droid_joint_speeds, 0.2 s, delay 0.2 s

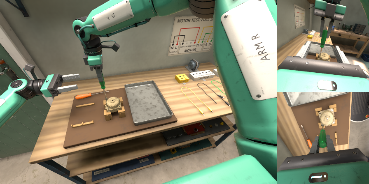R joints 130 1 -130 79 -40 68 145, 611 38 267, 1 0 -100, -100 2 -1, 21. L joints 52 48 -47 93 148 -58 104, 618 153 259, 0 -100 2, -100 0 0, 75. Torso joints 585. Base. Camera 135 -18 582, 71 -19 -68, -26 -97 0

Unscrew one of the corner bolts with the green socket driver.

[-0.26, 0.14, 0.39, -0.04, -0.40, 0.26, -1.96, 1.00, 0.00, 0.00, 0.00, 0.00, 0.00, 0.00, 0.00, 0.32, 0.000, 0.000, 0.000, 0.00]
